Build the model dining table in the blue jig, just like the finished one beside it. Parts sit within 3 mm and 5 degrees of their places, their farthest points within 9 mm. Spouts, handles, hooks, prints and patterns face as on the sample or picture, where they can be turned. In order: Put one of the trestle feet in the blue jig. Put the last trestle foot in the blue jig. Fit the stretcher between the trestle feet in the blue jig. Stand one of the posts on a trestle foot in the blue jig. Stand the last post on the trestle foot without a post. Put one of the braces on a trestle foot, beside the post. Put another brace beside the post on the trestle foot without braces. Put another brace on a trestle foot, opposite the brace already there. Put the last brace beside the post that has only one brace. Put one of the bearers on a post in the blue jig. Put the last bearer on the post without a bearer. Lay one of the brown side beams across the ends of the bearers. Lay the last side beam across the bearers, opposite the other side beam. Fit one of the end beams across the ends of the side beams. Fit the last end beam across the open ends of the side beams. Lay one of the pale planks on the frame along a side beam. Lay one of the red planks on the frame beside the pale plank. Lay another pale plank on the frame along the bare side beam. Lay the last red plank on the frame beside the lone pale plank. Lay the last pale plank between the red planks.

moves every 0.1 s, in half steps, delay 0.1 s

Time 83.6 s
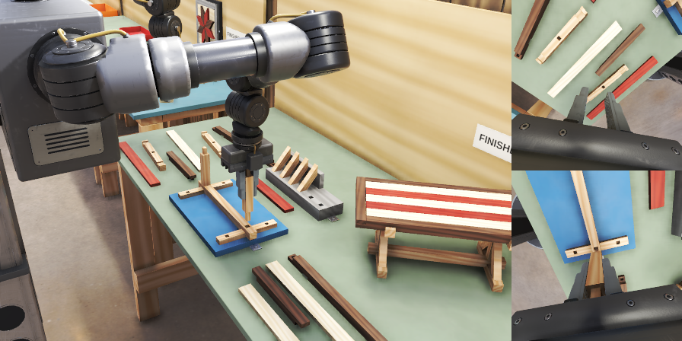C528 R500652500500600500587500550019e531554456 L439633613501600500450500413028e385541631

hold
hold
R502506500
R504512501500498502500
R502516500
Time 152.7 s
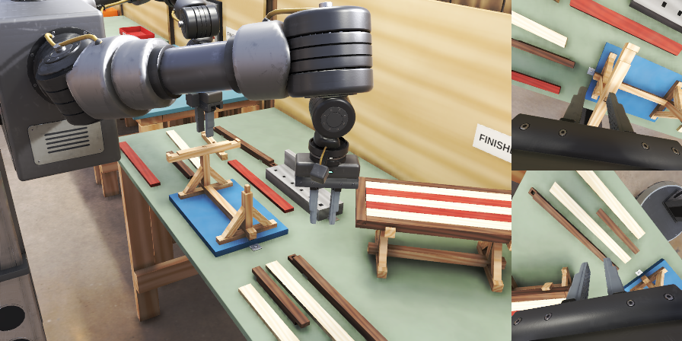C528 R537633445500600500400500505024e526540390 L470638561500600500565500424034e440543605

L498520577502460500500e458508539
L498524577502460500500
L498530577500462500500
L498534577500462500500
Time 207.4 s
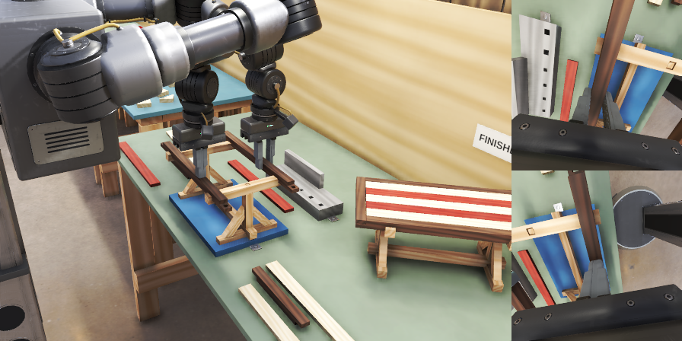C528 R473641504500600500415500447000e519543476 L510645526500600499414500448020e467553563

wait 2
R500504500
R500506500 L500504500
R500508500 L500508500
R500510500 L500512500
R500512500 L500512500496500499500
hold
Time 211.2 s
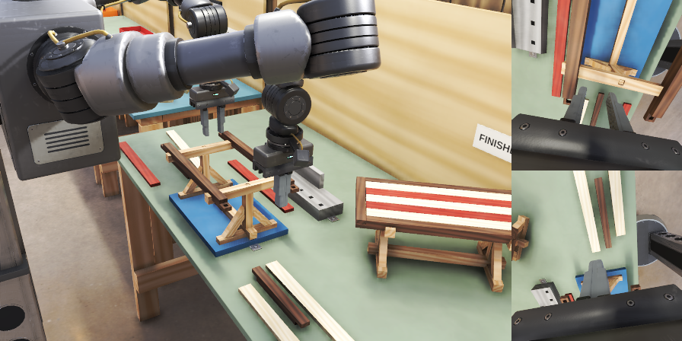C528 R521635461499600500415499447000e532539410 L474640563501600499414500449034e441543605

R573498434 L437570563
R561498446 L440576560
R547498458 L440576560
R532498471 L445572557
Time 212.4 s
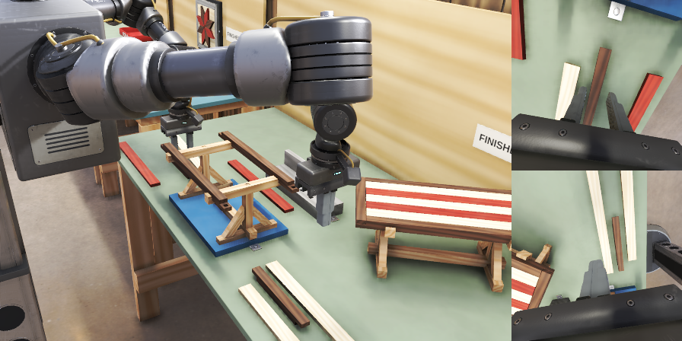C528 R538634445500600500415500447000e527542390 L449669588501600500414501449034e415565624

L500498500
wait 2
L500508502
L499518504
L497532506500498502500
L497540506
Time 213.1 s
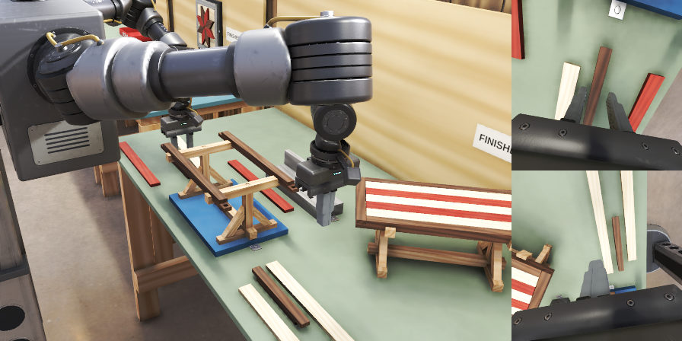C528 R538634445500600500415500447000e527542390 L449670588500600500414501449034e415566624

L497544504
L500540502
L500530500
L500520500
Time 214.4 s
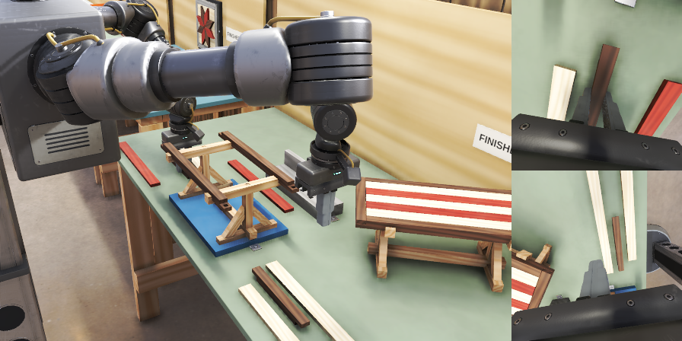C528 R538634445500600500415500447000e527542390 L449681589500600500415500448019e416574623

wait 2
L500490500
L500476500
L502460498500496500500
L503448496500490500500
L508434489500478500500
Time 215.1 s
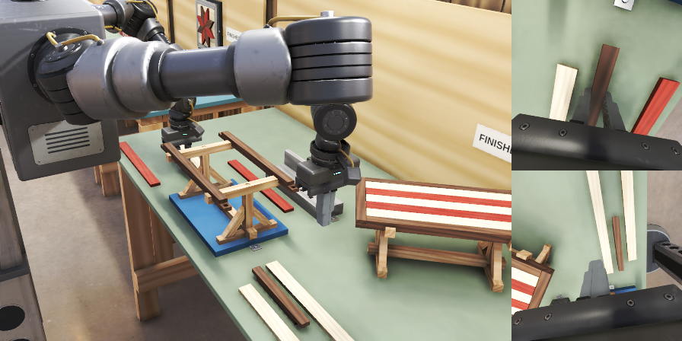C528 R538634445500600500415500447000e527542390 L449677589500600500415500447019e415571624

L513426486500470500500
L515420483500462502500e515444497
L516420481500460502500
L518418481500458502500
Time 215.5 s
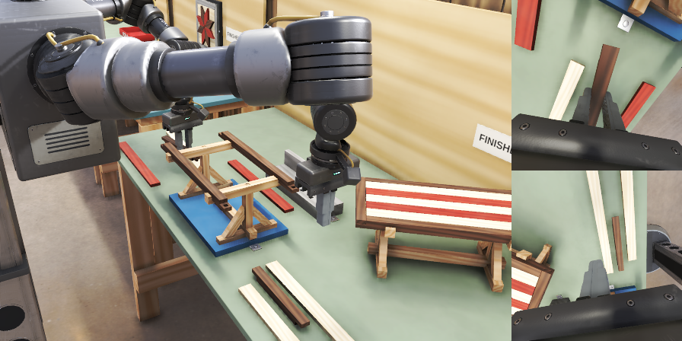C528 R538634445500600500415500447000e527542390 L452661586500600500429500430019e417559624

L518418479500458500500
L516422481500460502500
L516426481500460502500
L516442481500460502500
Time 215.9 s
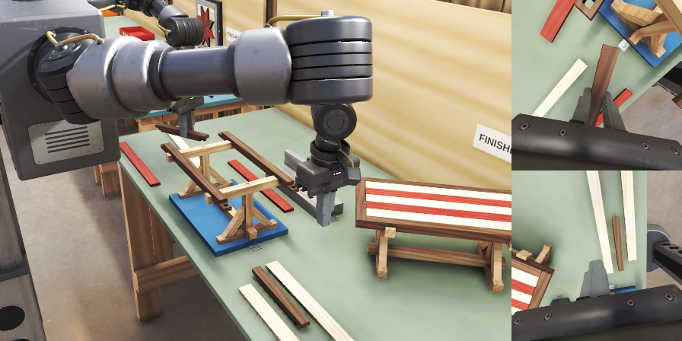C528 R538634445500600500415500447000e527542390 L455647582500600499448499415019e418552623

L518454479500458500500
L516468481500458502500e517474487
L518476481500458502500e521476484
L516484481500460502500e524468478
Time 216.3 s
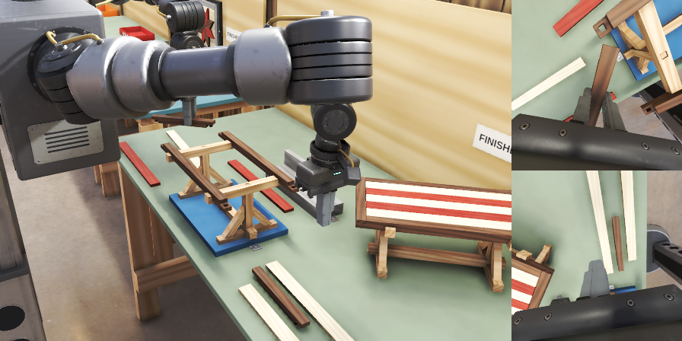C528 R538634445500600500415500447000e527542390 L458637578499600499474499404019e421545620

L516490479502460500500e526470479
L516494481502458500500e524482480
L518496481500458500500e521496486
L518498481500460502500
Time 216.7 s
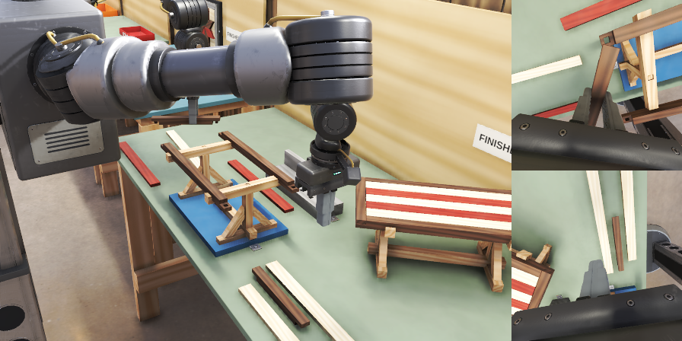C528 R538634445500600500415500447000e527542390 L461635575498600499502499400019e426540616

L516498481500460502500
L516500479500458500500
L516502481500460500500
L515510483500464500500
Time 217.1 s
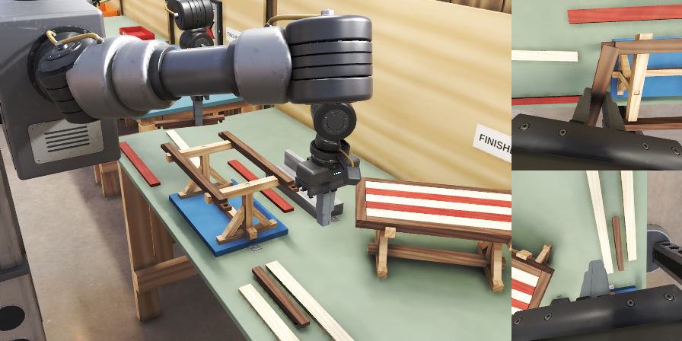C528 R538634445500600500415500447000e527542390 L465635571498600499529499404019e430541614

L513516484500468502500
L508520491500480500500
L503518496500490500500
L500512500
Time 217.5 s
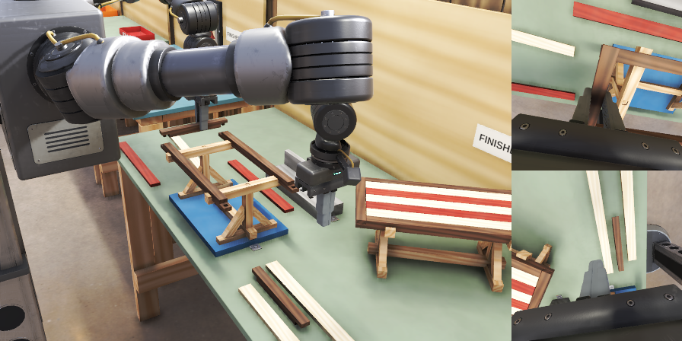C528 R538634445500600500415500447000e527542390 L467637568498600498549500413019e433543612

hold
hold
hold
L498506498
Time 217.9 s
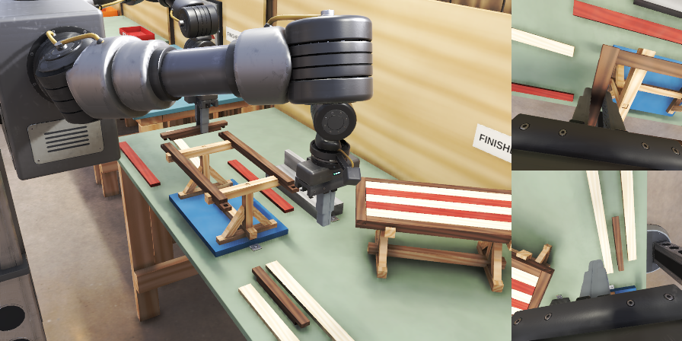C528 R538634445500600500415500447000e527542390 L467639568498600498550499413019e434545612

L496514497500500502500
L496516497
L498514500
L500510500
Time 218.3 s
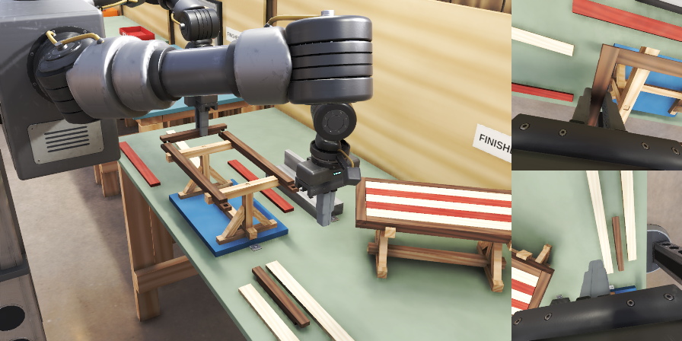C528 R538634445500600500415500447000e527542390 L467642567497600498550500413019e434547611

L500508500
hold
L502502500
L502502502
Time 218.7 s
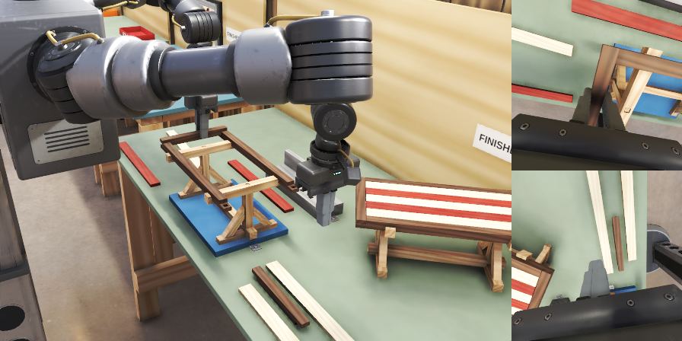C528 R538634445500600500415500447000e527542390 L467643567497600498550500413019e435548611

L504504503502500498500
L502504502503500496500
L500502500503500496500
L498502498503498496500
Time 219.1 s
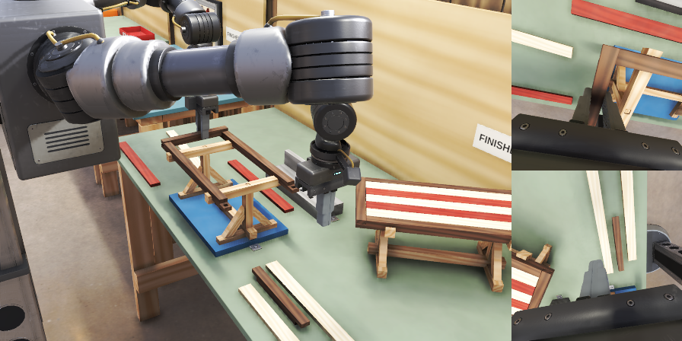C528 R538634445500600500415500447000e527542390 L467643567498600499550500413019e435548611

L499502496502496498500
L499502496500496498500
L498502498
hold
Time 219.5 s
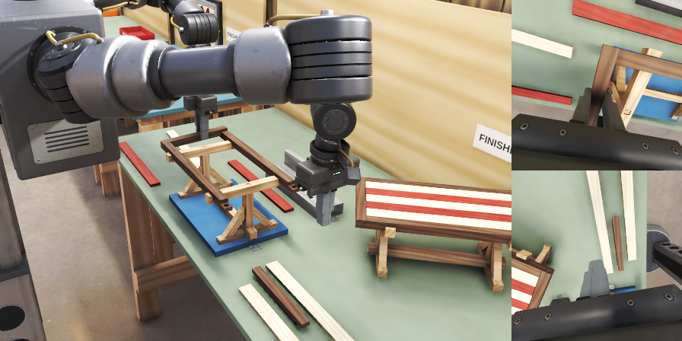C528 R538634445500600500415500447000e527542390 L467644567500600500551500414019e435548611

L500502500500500500500
hold
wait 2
L502504502
L502508502
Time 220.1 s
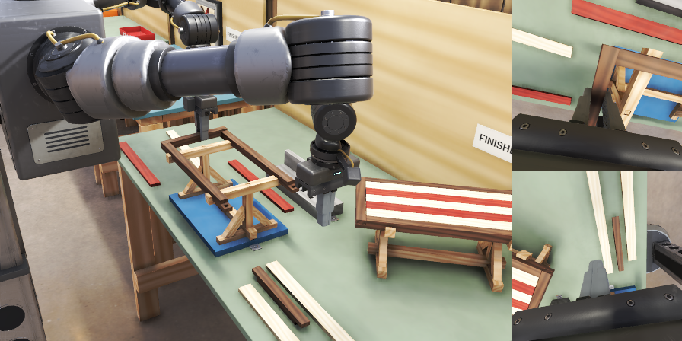C528 R538634445500600500415500447000e527542390 L467644567499600500551500414019e435548611

L502510502
L502512502
L502514500e505502497
L502514500
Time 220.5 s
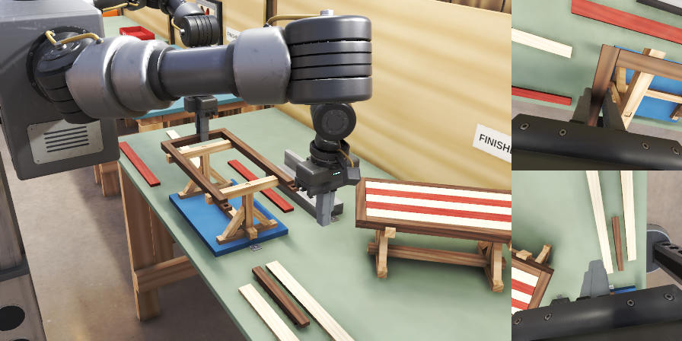C528 R538634445500600500415500447000e527542390 L467645567499600499551500414019e435549611

hold
L500512500
L500510500
L500506500
L500504500
L500502500
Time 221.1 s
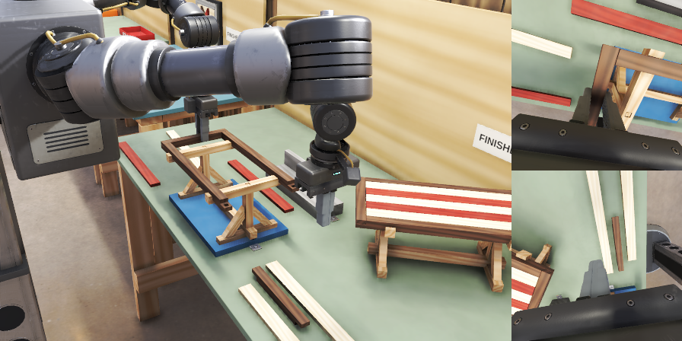C528 R538634445500600500415500447000e527542390 L467645567499600500551500414019e435549611

hold
L500502500
hold
hold
L500502500500500500510
L500502500500500500509
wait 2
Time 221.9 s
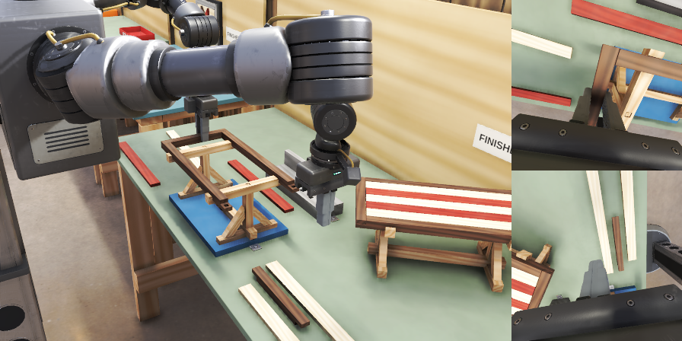C528 R538634445500600500415500447000e527542390 L467645567499600500551500414021e436548611

hold
hold
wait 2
R494510499500500500530 L500490500
R488522498 L500478500
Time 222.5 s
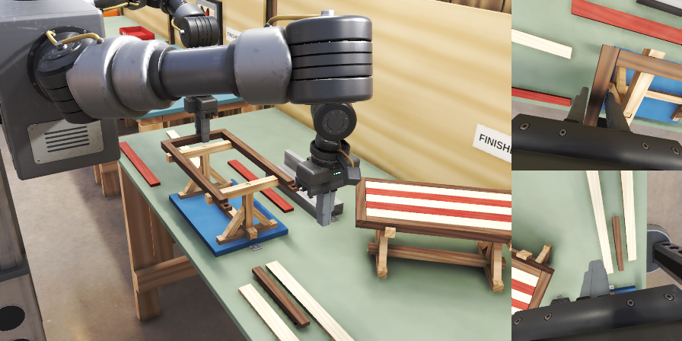C528 R538634445500600500415500447000e527542390 L467645567499600500551500414028e436549611

R479542492 L500464502
R472560489500502500500 L497456506
R462582487 L489462516
R454594485500502500500 L480474533
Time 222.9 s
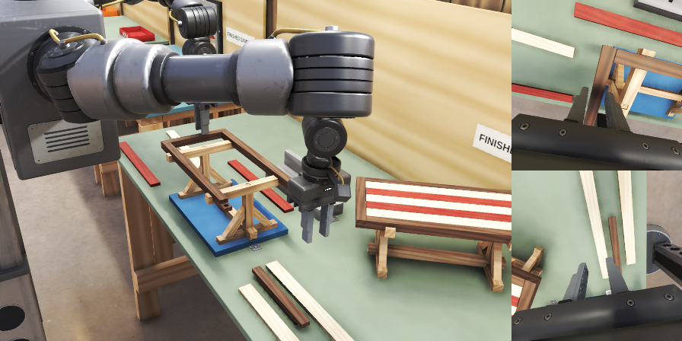C528 R533643444500600500415500447030e528546390 L467638568500600500551500414028e434544611

R454594485500502500500 L465486555
R457586488 L455492575
R465572489500502500500 L445496589
R471556492 L440496594e399496550
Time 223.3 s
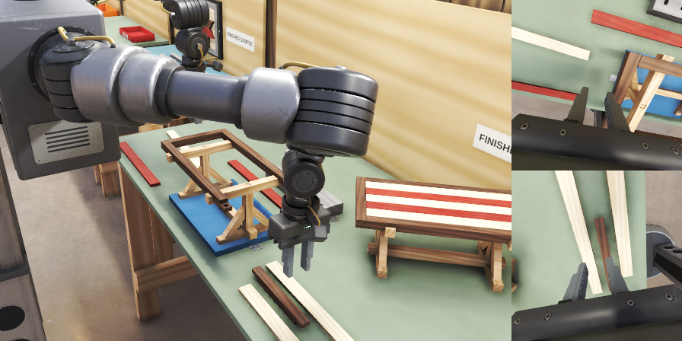C528 R525661441500600500414500448030e529558390 L460635579500600500551500414028e424542618

R481538494 L437496598e394496545
R489524496 L437494598e393500539
L442496591e400504532
R498502500 L448496584
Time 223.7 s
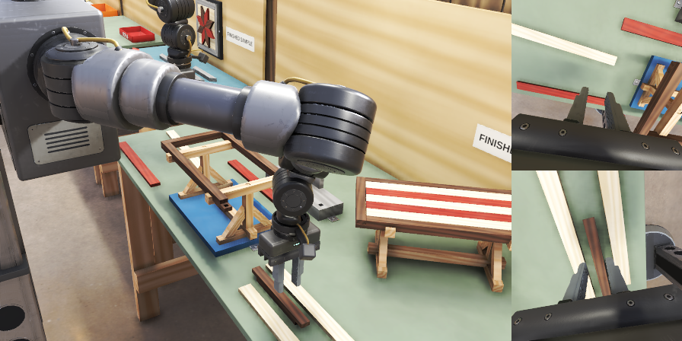C528 R522669440500600500414500449030e529564390 L448635598500600500551500414028e404542627

L457498565
R500500500500502500500 L466498553
L477498536
L488498522
